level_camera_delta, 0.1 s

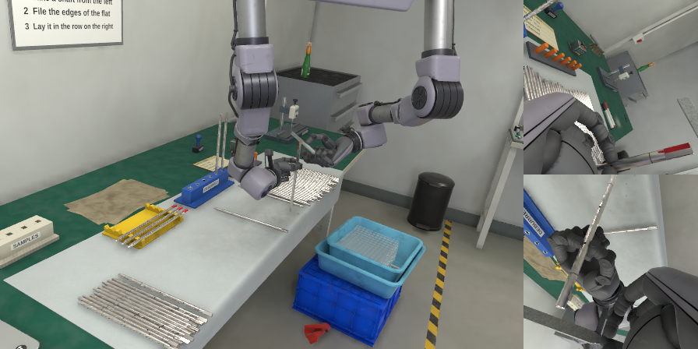R 168 379 1195, -92 -32 -23, -26 93 -25, 0, tips 15 35 109, 21 54 110, 5 45 62, -12 43 56, -28 40 51. L 171 463 1271, 89 -10 44, 40 -25 -88, 0, tips 14 -37 108, 21 -53 109, 5 -45 63, -12 -43 56, -28 -40 51. Base. Camera 646, 4 38 93, 99 -11 0

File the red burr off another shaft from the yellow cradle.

R500501500500500500501t505519488i499485490m500500500r500500501l500500500 L500503498499500500500t502488496i499516485m500500500r500500500l500500500 B500500500
